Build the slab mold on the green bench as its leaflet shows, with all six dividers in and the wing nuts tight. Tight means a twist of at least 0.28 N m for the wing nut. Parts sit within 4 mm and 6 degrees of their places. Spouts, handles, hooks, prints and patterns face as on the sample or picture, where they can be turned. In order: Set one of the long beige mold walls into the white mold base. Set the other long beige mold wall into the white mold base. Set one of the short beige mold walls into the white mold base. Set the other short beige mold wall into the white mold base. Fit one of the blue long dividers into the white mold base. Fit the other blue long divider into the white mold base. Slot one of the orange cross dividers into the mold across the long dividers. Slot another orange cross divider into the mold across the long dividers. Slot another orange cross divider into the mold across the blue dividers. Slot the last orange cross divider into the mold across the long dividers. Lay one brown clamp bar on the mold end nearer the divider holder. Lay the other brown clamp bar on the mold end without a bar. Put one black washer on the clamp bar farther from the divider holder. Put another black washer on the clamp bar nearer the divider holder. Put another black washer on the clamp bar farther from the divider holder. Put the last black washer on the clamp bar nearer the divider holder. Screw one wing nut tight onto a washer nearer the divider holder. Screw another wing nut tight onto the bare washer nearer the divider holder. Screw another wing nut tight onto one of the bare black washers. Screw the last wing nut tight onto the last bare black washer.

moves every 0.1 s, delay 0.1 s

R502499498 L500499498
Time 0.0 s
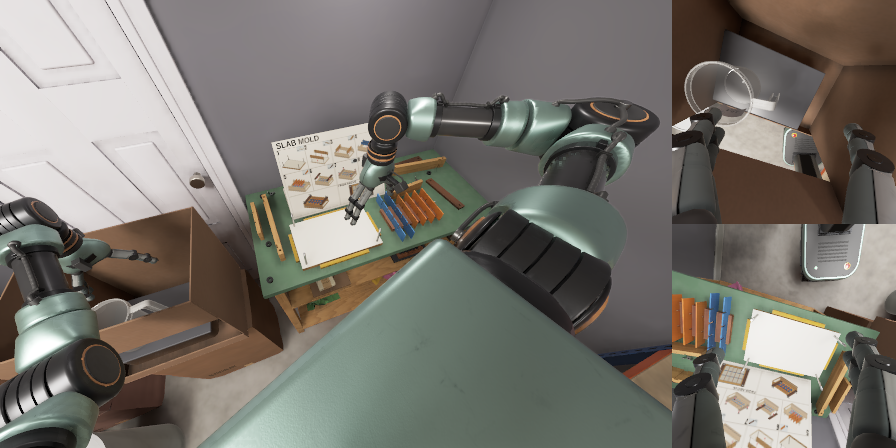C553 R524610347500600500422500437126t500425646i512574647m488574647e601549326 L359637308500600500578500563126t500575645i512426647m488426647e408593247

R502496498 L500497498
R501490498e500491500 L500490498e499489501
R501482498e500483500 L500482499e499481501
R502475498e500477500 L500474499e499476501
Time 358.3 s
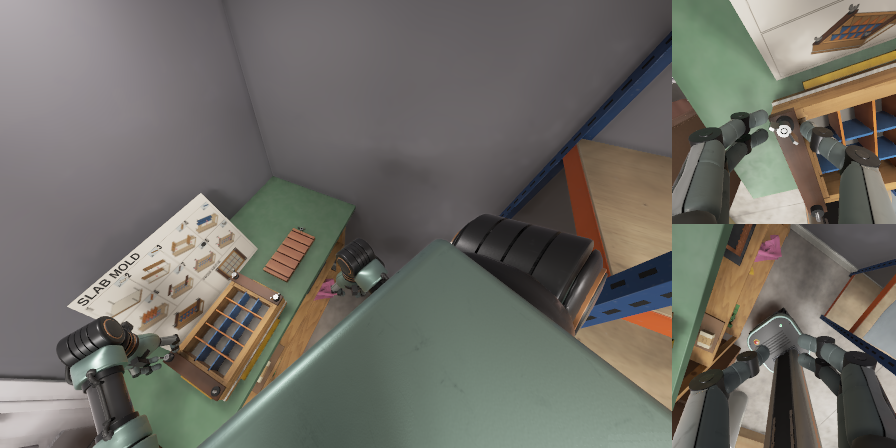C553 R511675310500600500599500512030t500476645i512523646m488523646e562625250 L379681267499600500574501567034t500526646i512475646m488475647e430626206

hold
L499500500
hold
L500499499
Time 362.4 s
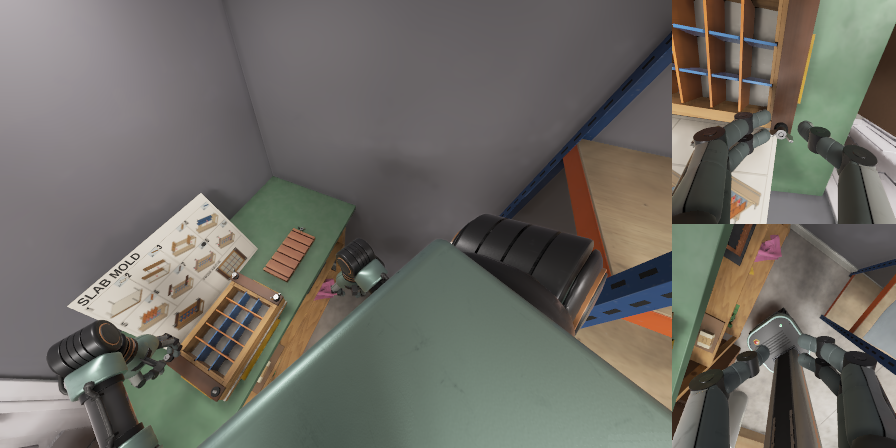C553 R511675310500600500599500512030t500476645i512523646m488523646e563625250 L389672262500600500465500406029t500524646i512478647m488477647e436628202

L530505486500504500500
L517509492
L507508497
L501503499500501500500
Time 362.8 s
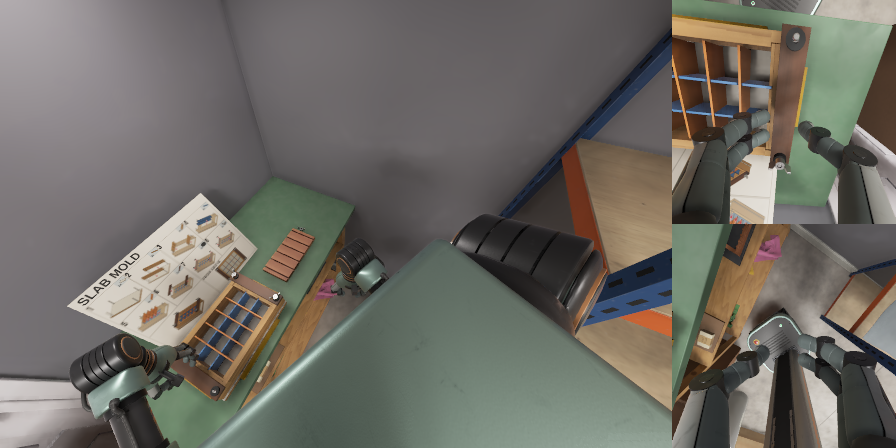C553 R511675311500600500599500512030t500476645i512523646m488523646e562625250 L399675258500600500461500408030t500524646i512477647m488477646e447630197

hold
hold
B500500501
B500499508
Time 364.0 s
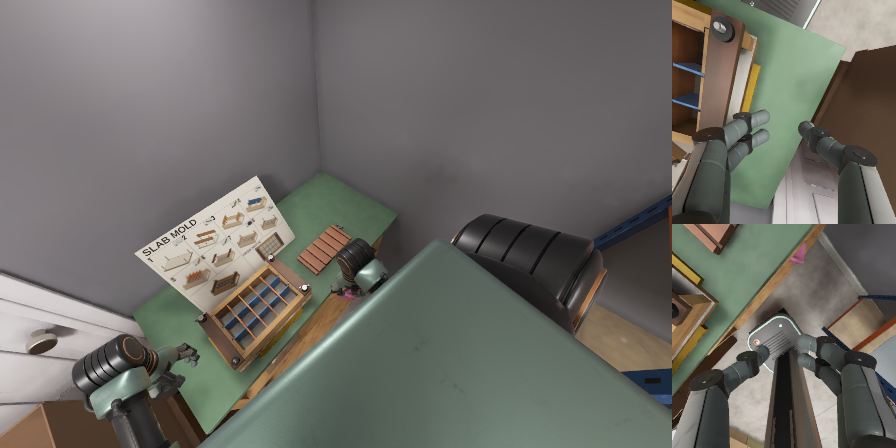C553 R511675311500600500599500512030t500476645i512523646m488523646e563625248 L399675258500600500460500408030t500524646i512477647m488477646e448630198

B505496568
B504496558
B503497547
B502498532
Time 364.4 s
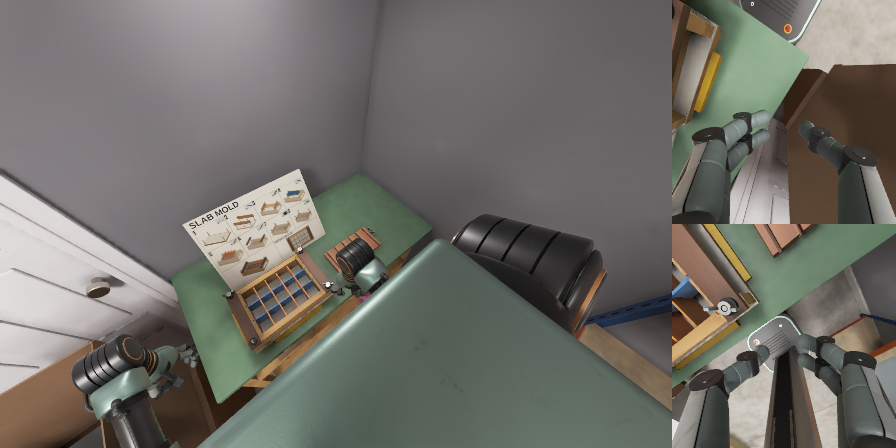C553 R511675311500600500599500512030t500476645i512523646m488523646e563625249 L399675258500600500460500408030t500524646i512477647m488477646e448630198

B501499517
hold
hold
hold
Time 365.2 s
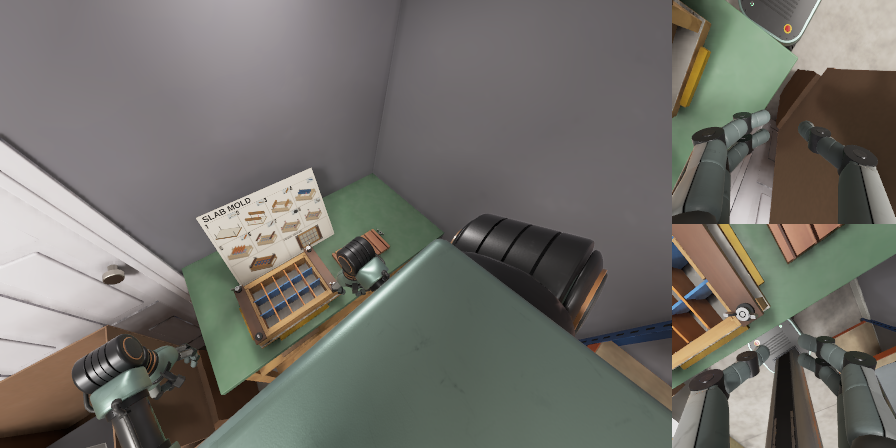C553 R512676314500600500600500509030t500476645i512523646m488523646e564625253 L399675258500600500460500408030t500524646i512477647m488477646e449630197

R523508545500516500500t500500501i500500501m500500501
R525509550500517500500t500499500m500501500
R525509551500517500500
R524508550500517501500
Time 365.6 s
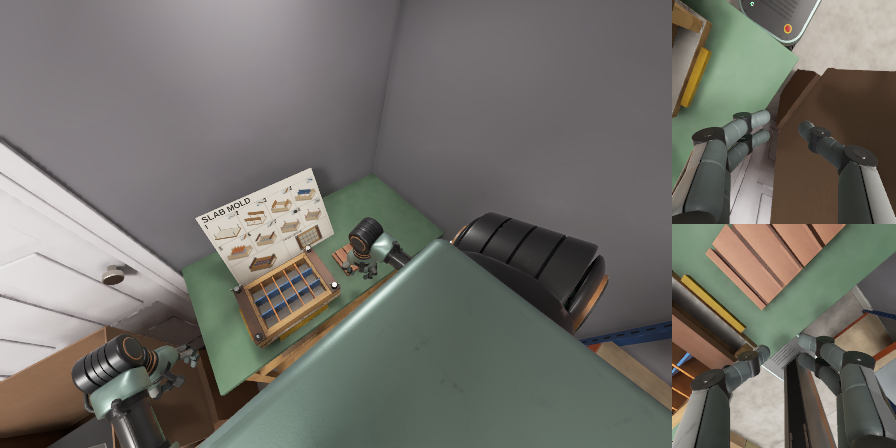C553 R521680331500600500599500488030t500476646i512523647m488523647e578622275 L399675258500600500460500408030t500524646i512477647m488477646e448630197

R524508550501517500500i500500499
R524508549501517500500
R524509550501518500500
R524509550500517500500
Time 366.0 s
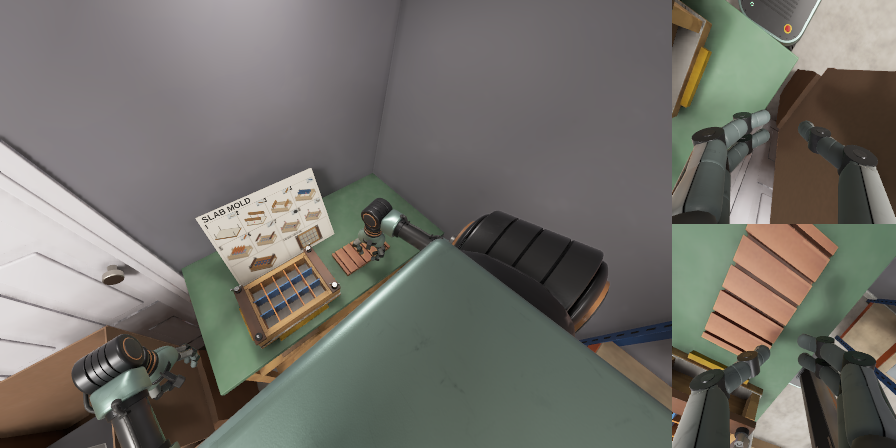C553 R531683353500600500593500464029t500476645i512522646m488523646e584614293 L399675258500600500460500408030t500524646i512477647m488477646e448630197

R524509550500517500500
R524508549501517500500
R524508549501517500500
R524508548501516500500
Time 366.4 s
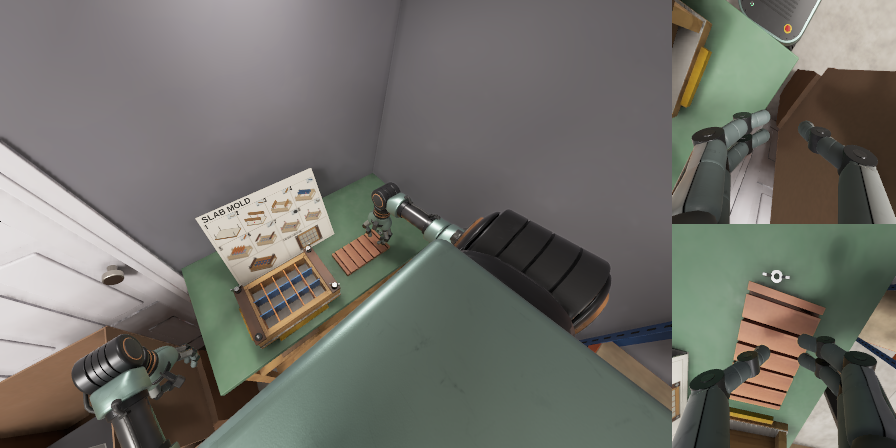C553 R541688374500600499581500442029t500476645i512523646m488523646e580611305 L399675258500600500460500408030t500524646i512477647m488477646e448630196

R521508543501515499500
R515510530501511499500
R507511515501506499500
R503507504
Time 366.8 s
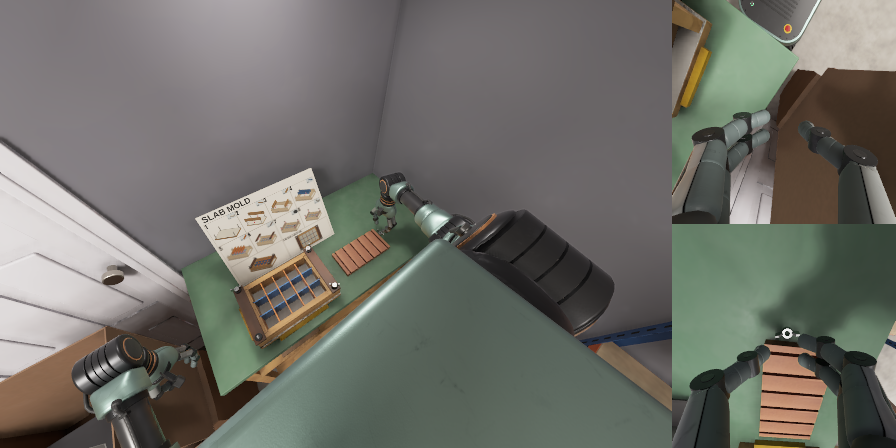C553 R548692389500600499569500428029t500476645i512523646m488523646e570609316 L399675257500600500460500408030t500524646i512477647m488477646e448630196

hold
R501499498
R500499498500500500500
hold
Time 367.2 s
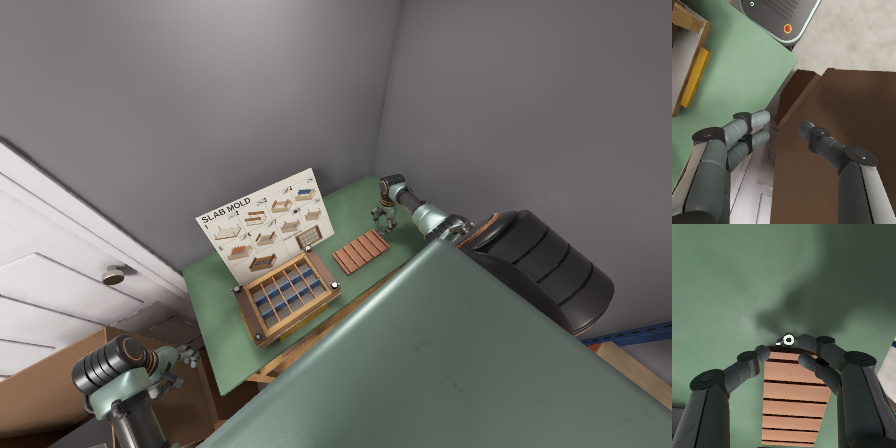C553 R549693390500600500568500427029t500476645i512523646m488523646e568609317 L399675258500600500460500408030t500524646i512477647m488477646e448630196

R499500499500499500500
R497508498500497500500
R496517497500495500500
R496522497500496500500
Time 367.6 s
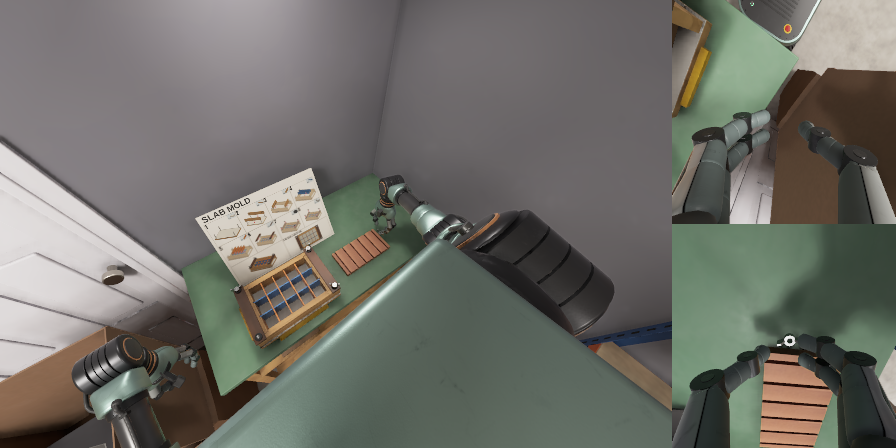C553 R548696390500600500570500429029t500476645i512523646m488523646e567609317 L399675258500600500460500408030t500524646i512477647m488477646e448630196

R499520499
R499514499
R500508498
R500503498
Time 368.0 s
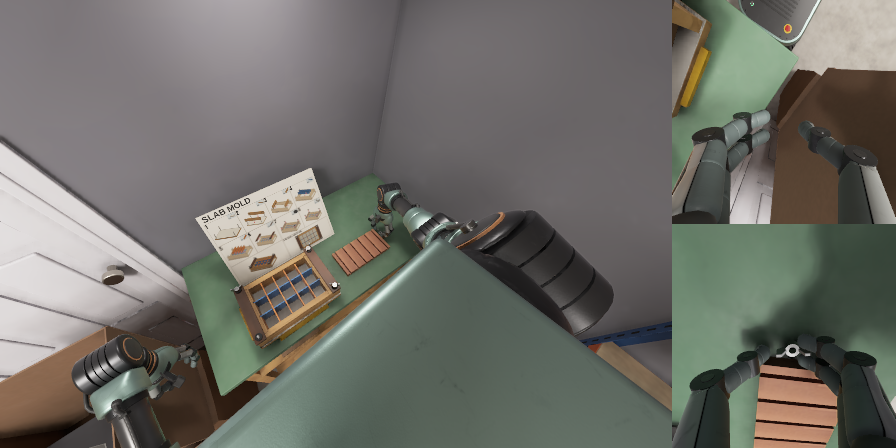C553 R548704390500600500572500431029t500476645i512523646m488523646e561610319 L399675258500600500460500408030t500524646i512477647m488477646e448630196

hold
Rm500499500
Rt500503500i500499500
Rt500507498i500495499m500495499
Rt500511497i500492498m500492498
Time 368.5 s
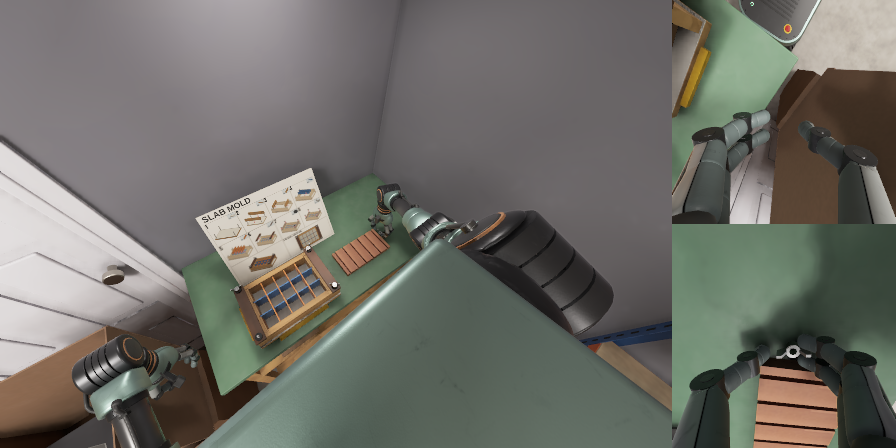C553 R548704390500600500572500431028t500477645i512522646m488523646e560610320 L399675258500600500460500408030t500524646i512477647m488477646e448630196

Rt500512496i500491497m500490497
Rt500509497i500492498m500492498
Rt500507498m500492498
Rt500507498i500494499m500492498
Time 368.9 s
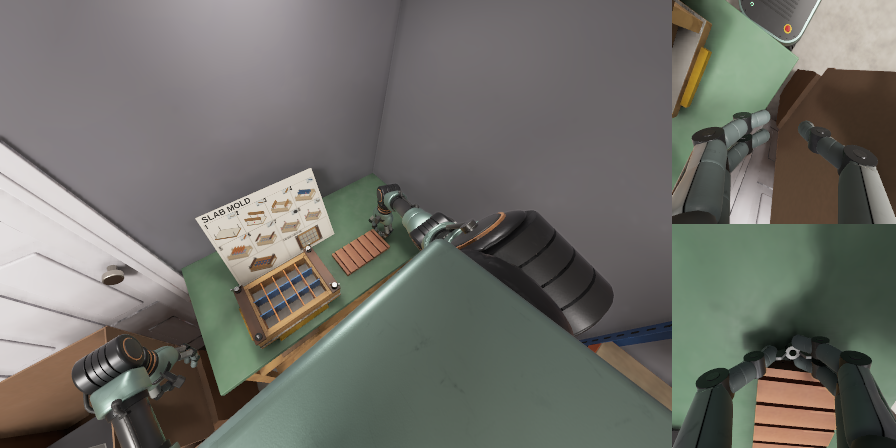C553 R548704390500600500572500431015t500485643i512516645m488518645e560610319 L399675258500600500460500408030t500524646i512477647m488477646e448630196

hold
Rt500508497i500494498m500492498
Ri500493498
R500498499 L504499494
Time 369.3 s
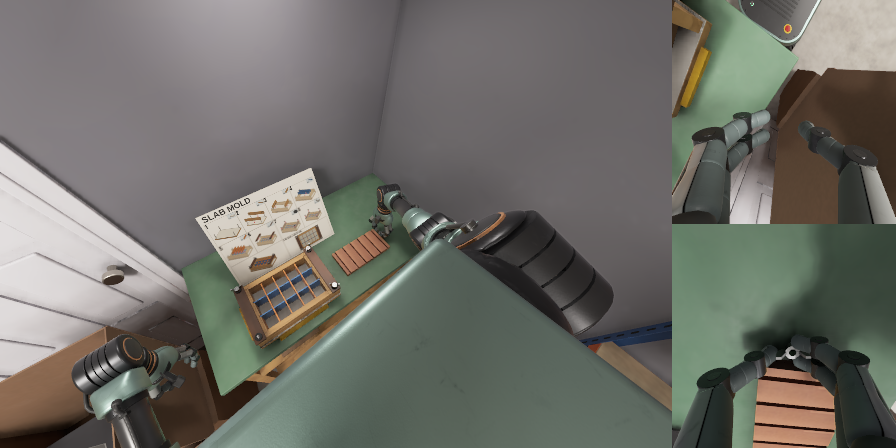C553 R548704390500600500572500431015t500485643i512516645m488517645e560610319 L399675258500600500460500408030t500524646i512477647m488477646e448630196

R500497499 L510499486
R500494499 L519500476
R500492498 L527500465
R501489497500497500500 L532499459
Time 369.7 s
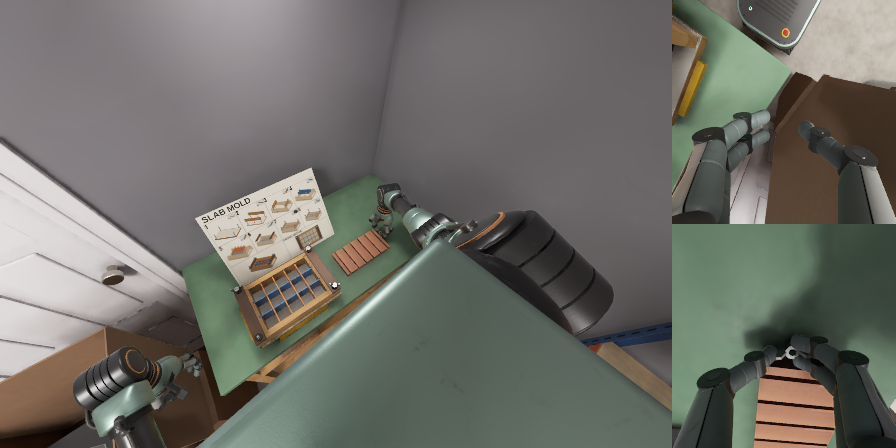C553 R548703390500600500572500431014t500485643i512515645m488517645e561610319 L405675251500600500460500408030t500524646i512477647m488477646e452630191

R501486497500491500500 L534499456
R502483496500483500500 L533500457
R503481495500474500500 L533500458
R503479495500468500500 L533500458
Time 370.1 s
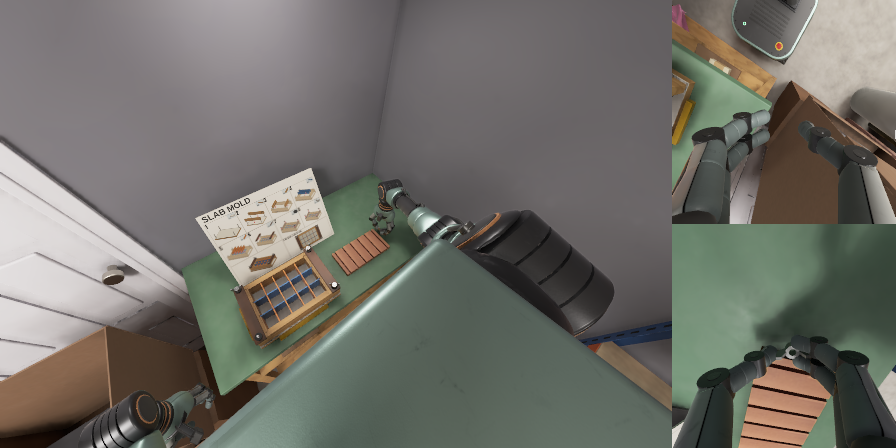C553 R548698389500600500583500444014t500485643i512515645m488517645e564610318 L418675234500600500460500408030t500524646i512477647m488477646e465626174

R503478495500466500500 L532500460
R503479493500467500500 L526500466
R504479493500467500500 L519500475
R503479494500467500500 L511500485
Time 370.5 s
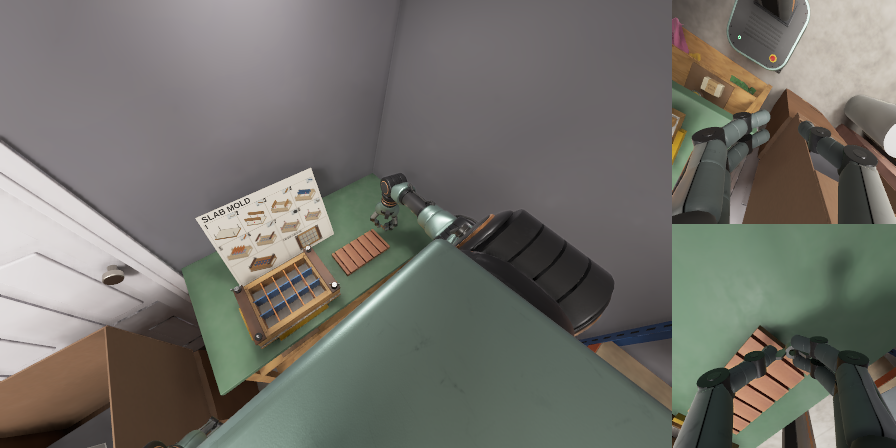C553 R549690387500600500599500487014t500485643i512515645m488517645e572609315 L430675220500600500460500408030t500524646i512477647m488477646e478616158

R502479494500466500500 L504500493
R502481494500466500500 L500500498
R501482493500466500500
R500483491500467500500
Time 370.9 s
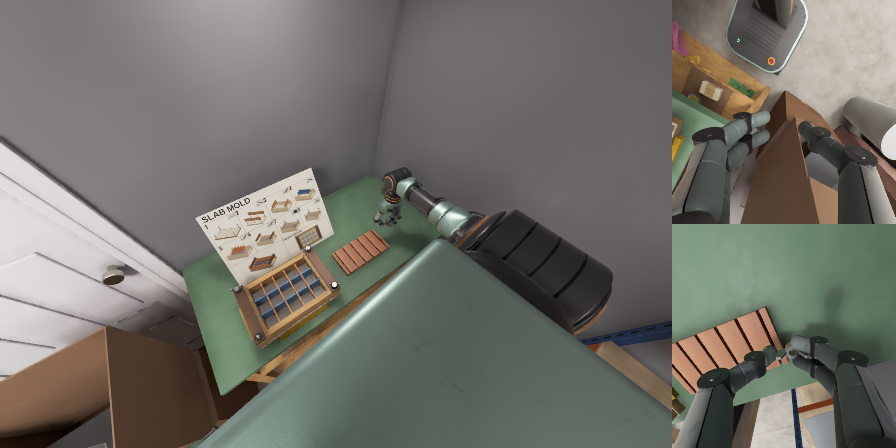C553 R551682385500600501594499535014t500485643i512515645m488517645e580606314 L432675217500600500460500408030t500524646i512477647m488477646e481612154

R500484490500467500500
R499485490500466500500
R497486489500467500500
R496488488500466500500
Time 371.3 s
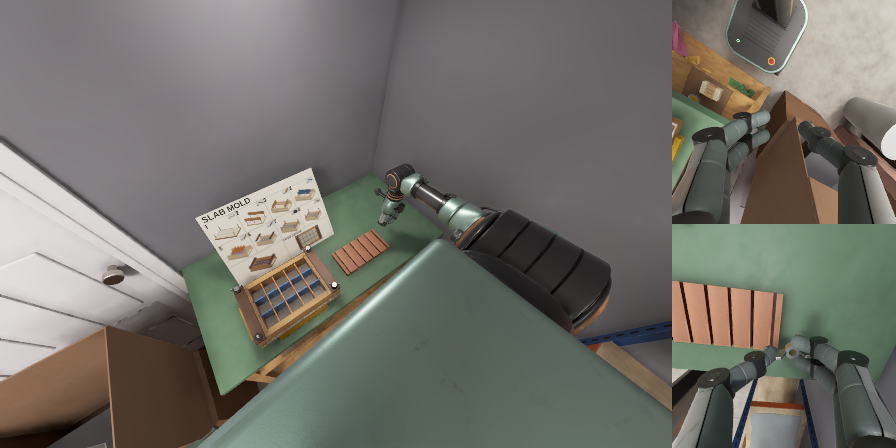C553 R550676382500600501567499574014t500485643i512515645m488517645e586602313 L432675217500600500460500408030t500524646i512477647m488477646e480612155

R495490488500467500500
R494491487500467500500
R493492485500466500500
R493493485500467500500
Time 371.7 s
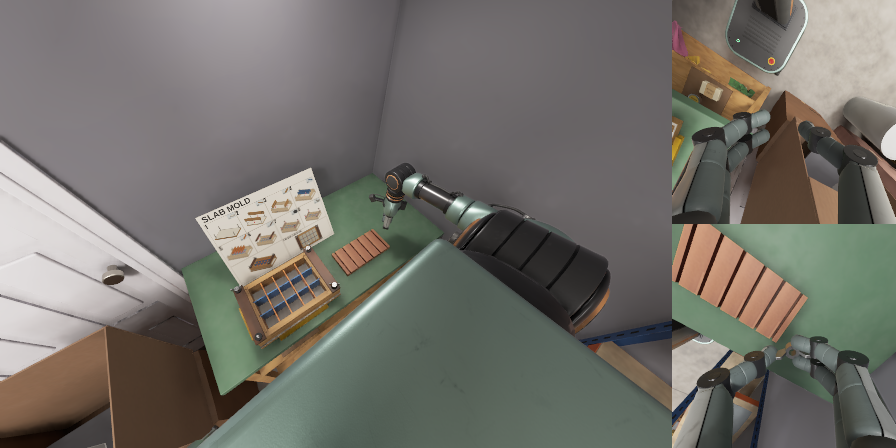C553 R548672377500600501526499597014t500485643i512515645m488517645e591598311 L432675217500600500460500408030t500524646i512477647m488477646e481612155

R491494484500466500500
R490496484500467500500
R489498483500467500500
R489499482500467500500
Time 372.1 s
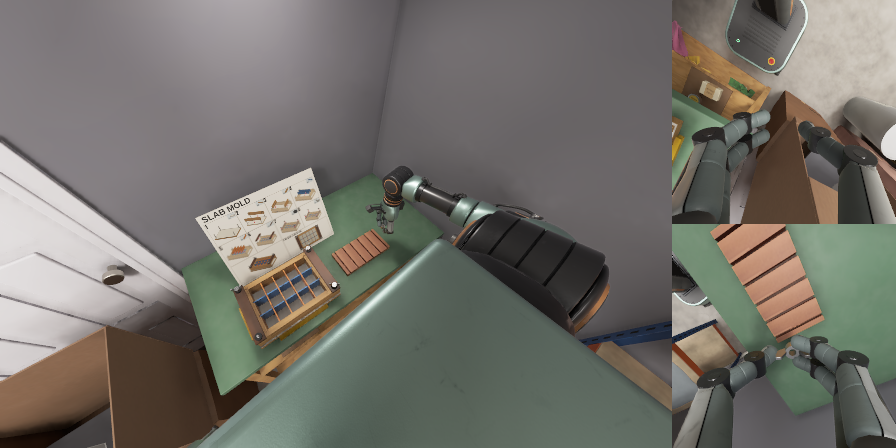C553 R545670371499600501478499598014t500485643i512515645m488517645e594596310 L432675217500600500460500408030t500524646i512477647m488477646e481612155

R488499482500467500500
R488499482500467500500
R487499482500466500500
R488499481499467500500
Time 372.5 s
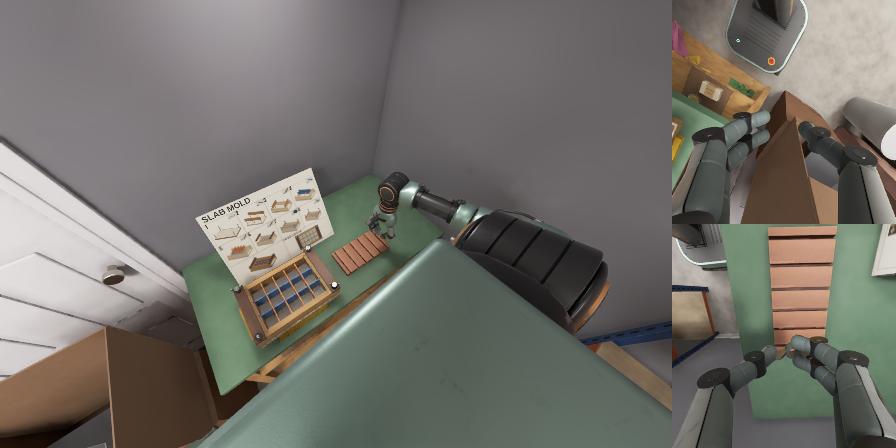C553 R540670364499600501436498577014t500485643i512515645m488517645e595597307 L432675217500600500460500408030t500524646i512477647m488477646e481612155

R488499482500467500500
R488499482500467500500
R488499482500466500500
R488499482500466500500
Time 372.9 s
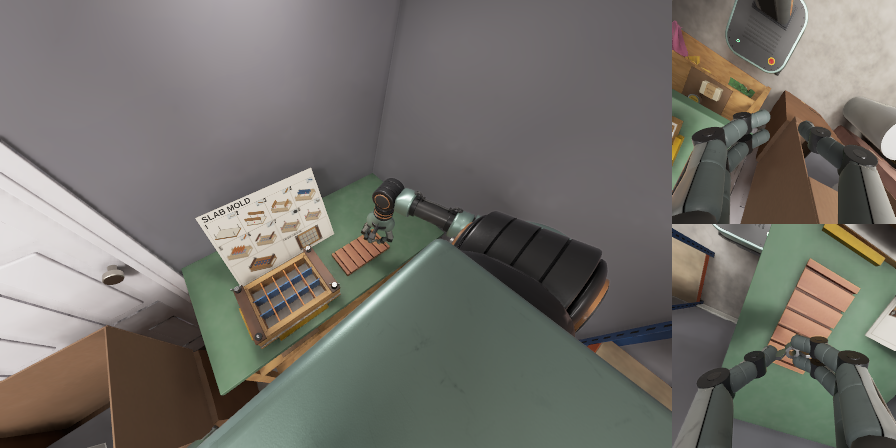C553 R535670356498600500408499539014t500485643i512515645m488517645e595600304 L432675217500600500460500408030t500524646i512477647m488477646e481612155

R488499481500466500500
R488499482500467500500
R488499482500467500500
R488499482499467500500
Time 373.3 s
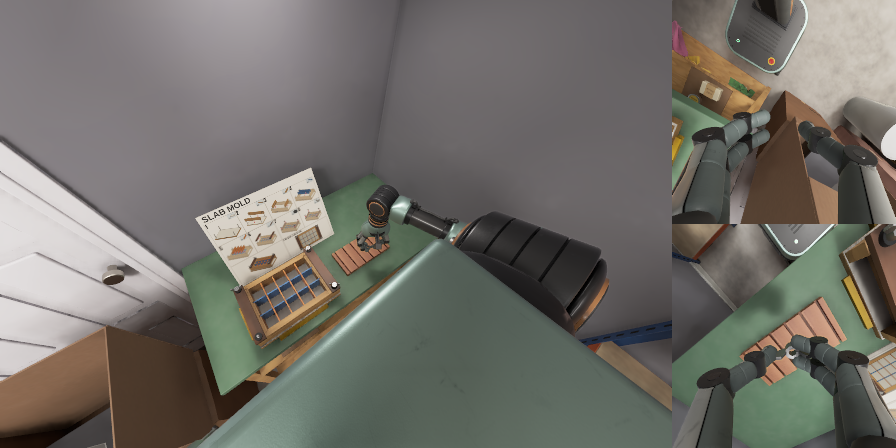C553 R530670349498600500400498491014t500485643i512515645m488517645e593605300 L432675217500600500460500408030t500524646i512477647m488477646e481612155

R488499482499467500500
R488499482500466500500
R488499482500467500500
R488499482499466500500
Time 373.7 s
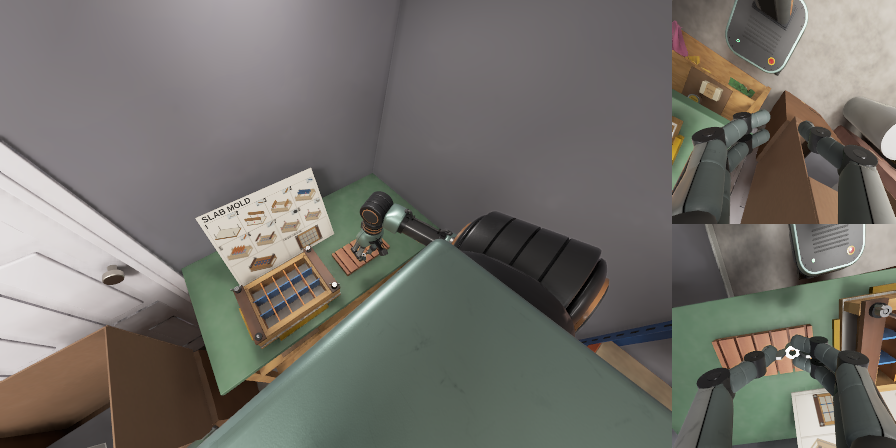C553 R526670342499600498415498447014t500485643i512515645m488517645e589610295 L432675217500600500460500408030t500524646i512477647m488477646e481612155

R487499482499466500500
R488499483500467500500
R488499482500467500500
R488500482500466500500
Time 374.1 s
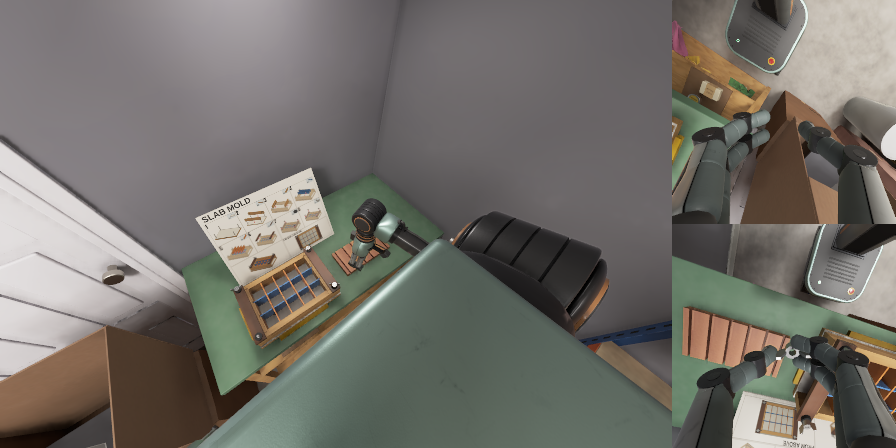C553 R521670335500600497449498414014t500485643i512515645m488517645e583617288 L432675217500600500460500408030t500524646i512477647m488477646e481612155

R488500482500466500500
R488499482500466500500
R488499482500467500500
R488499482499467500500
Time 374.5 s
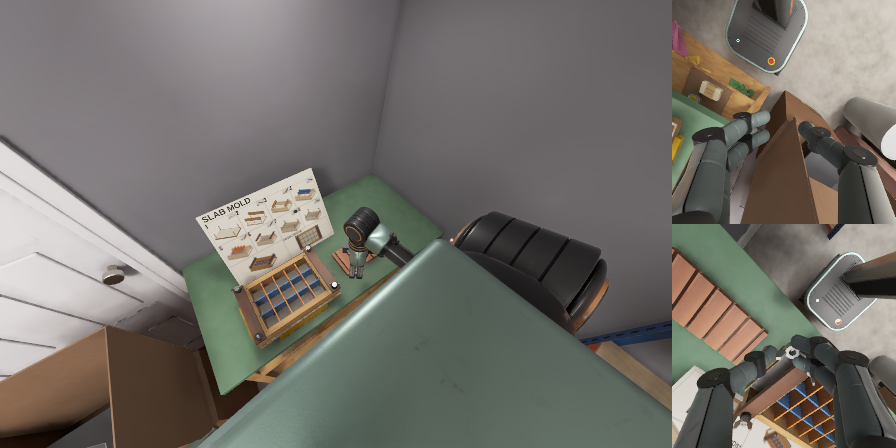C553 R516670328501600497494497400014t500485643i512515645m488517645e575623279 L432675217500600500460500408030t500524646i512477647m488477646e481612155

R489500483499468500500
R490499486500472500500
R493499489500479500500
R496499494500488500500
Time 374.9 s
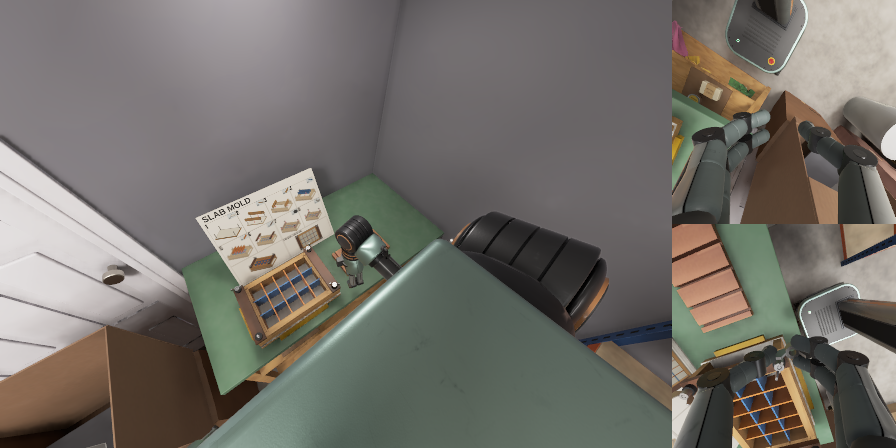C553 R511670322502600497536497407014t500485643i512515645m488517645e566627269 L432675217500600500460500408030t500524646i512477647m488477646e481613155

hold
R500500499500499500500
hold
hold
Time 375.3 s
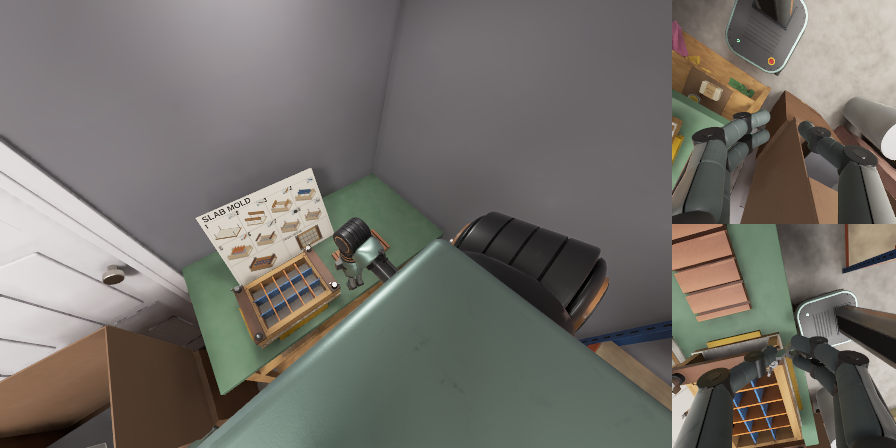C553 R511670321502600497542497409014t500485643i512515645m488517645e564627267 L432675217500600500460500408030t500524646i512477647m488477646e481612155

R500499500 B500503504
B501513514
B503528529
B504543544
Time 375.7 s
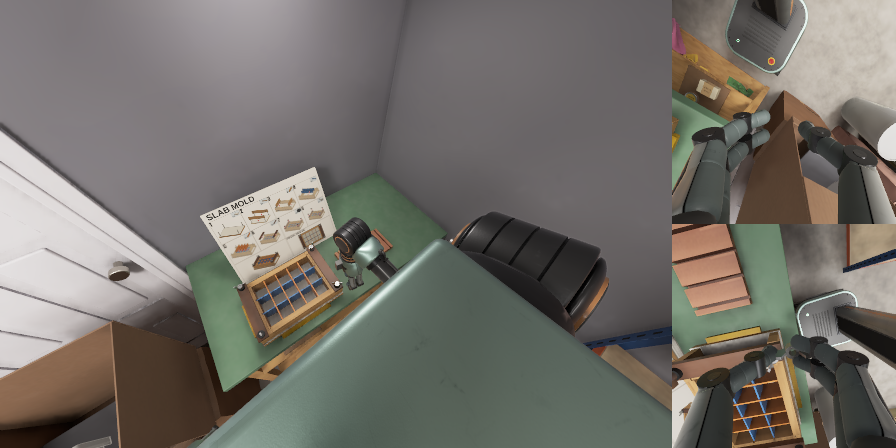C553 R510671320501600497542497409014t500485643i512515645m488517645e563627265 L431675217499600500460500408030t500524646i512477647m488477646e479612155

B504554555
B504560562
B504564566
B503562565
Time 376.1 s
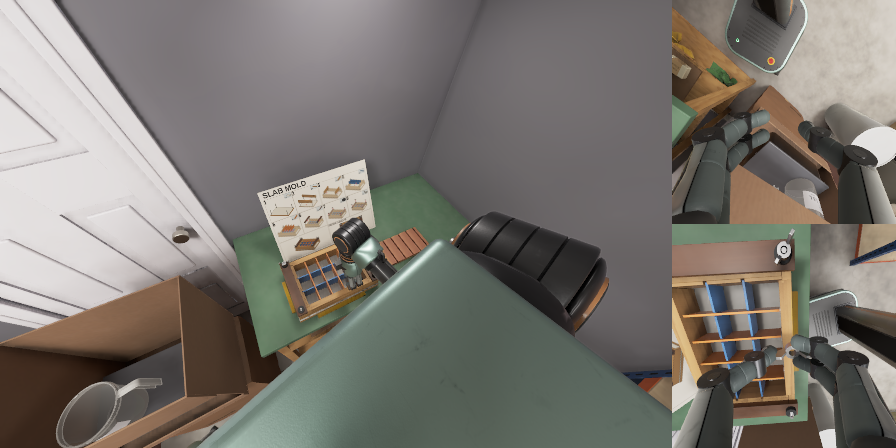C553 R511670320502600497542497409014t500485643i512515645m488517645e568627266 L432675217500600500460500408030t500524646i512477647m488477646e482612156

B503556559
B502545549
B502533536
B501518519
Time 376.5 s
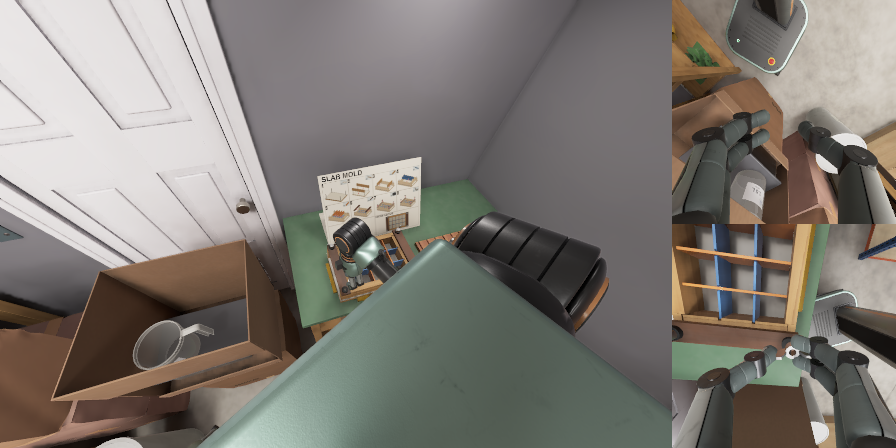C553 R512670321503600498542497409014t500485643i512515645m488517645e567627268 L433675218501600500460501408030t500524646i512477647m488477646e483612157

hold
hold
hold
hold
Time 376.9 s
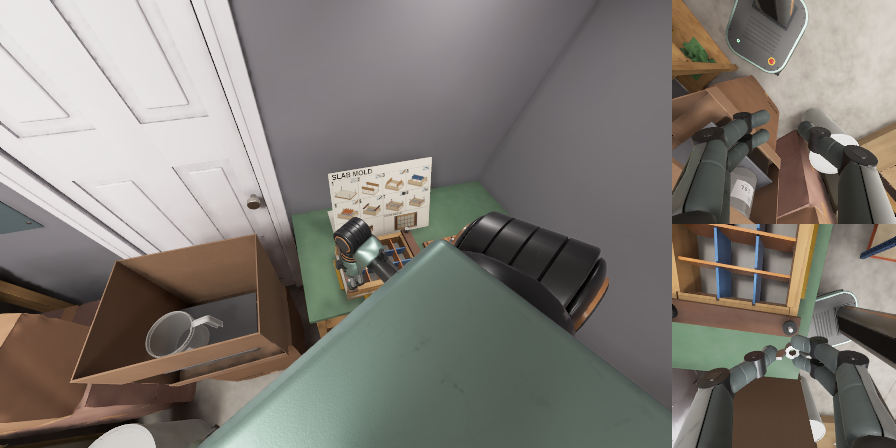C553 R511670321502600497542497409014t500485643i512515645m488517645e564627267 L432675218500600500460500408030t500524646i512477647m488477646e481612155

hold
hold
hold
hold
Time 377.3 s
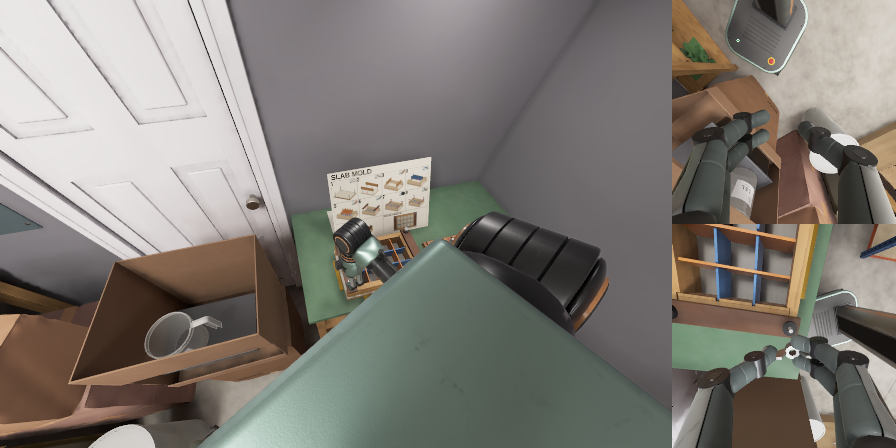C553 R511670321502600497542497409014t500485643i512515645m488517645e564627267 L432675217500600500460500408030t500524646i512477647m488477646e481613155

hold
R502506499
R501511498
R500508498
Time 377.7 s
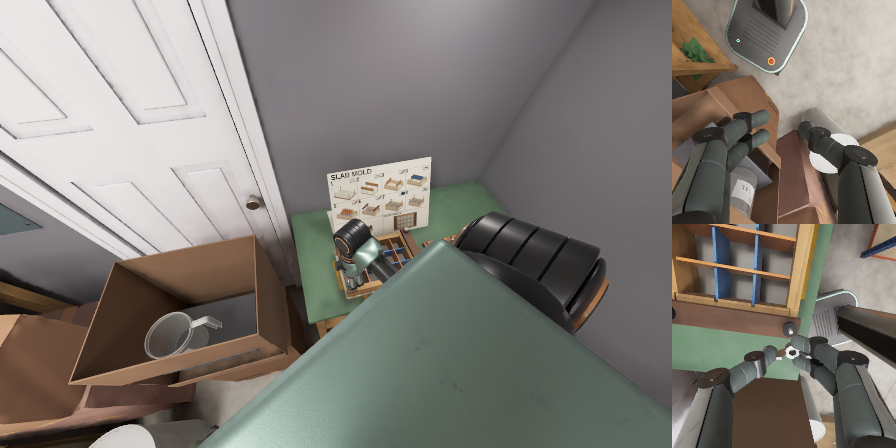C553 R511672320502600497542497409014t500485643i512515645m488517645e563627266 L432675217500600500460500408030t500524646i512477647m488477646e480612155

hold
hold
R500500499
hold
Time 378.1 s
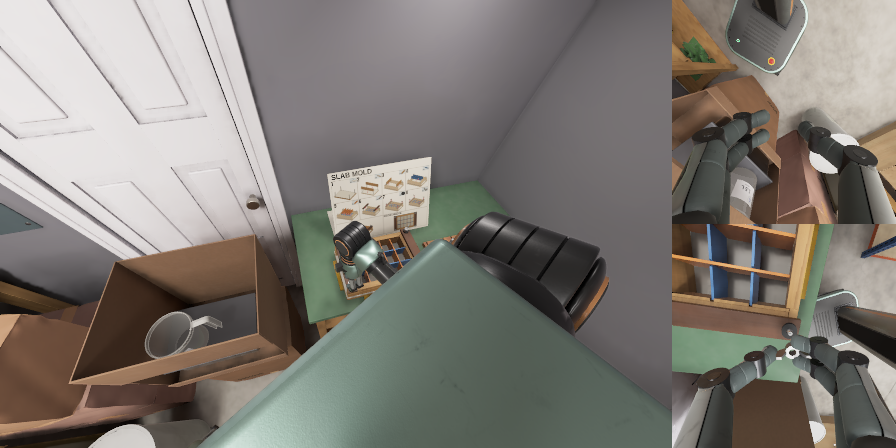C553 R511673321502600497542497409014t500485643i512515645m488517645e564627265 L432675217500600500460500408030t500524646i512477647m488477646e481613155

R501501500
R503505501499500499500
R505510501
R505512502499500499500
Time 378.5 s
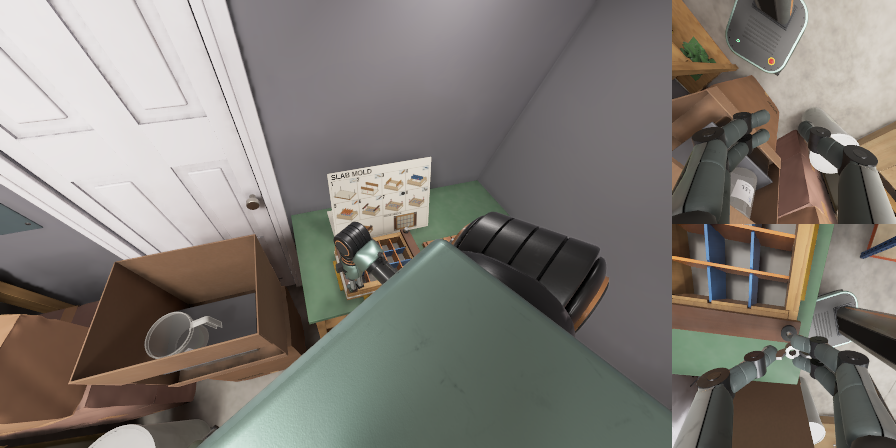C553 R512675321503600497542496409014t500485643i512515645m488517645e564627265 L432675217500600500460500408030t500524646i512477647m488477646e481612155

R504512501
R502507500
hold
hold
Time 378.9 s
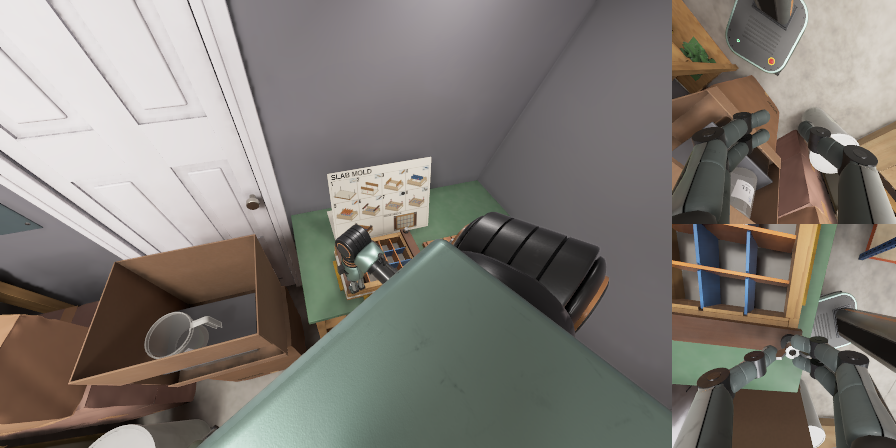C553 R513679321503600496542495409014t500485643i512515645m488517645e565627266 L432675217500600500460500408030t500524646i512477647m488477646e481612155

hold
hold
hold
R499499500
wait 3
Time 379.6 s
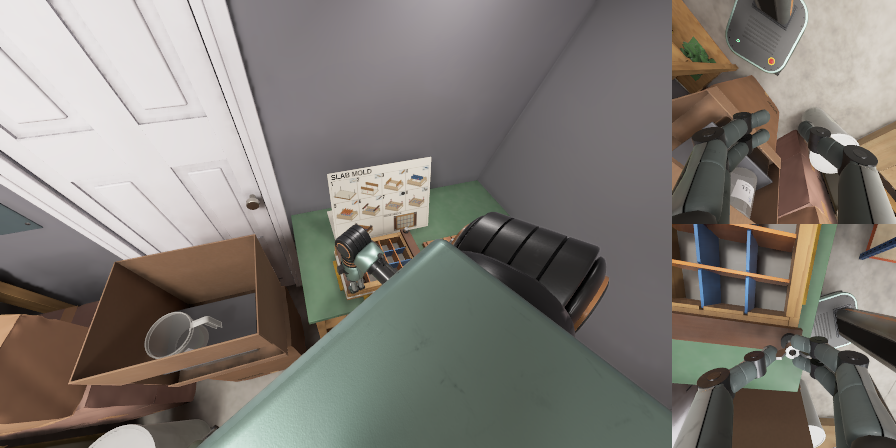C553 R513679321503600496542495409014t500485643i512515645m488517645e565627266 L432675217500600500460500408030t500524646i512477647m488477646e481612155

R500500500
R500502500
R500504500
R500505499
R501504499
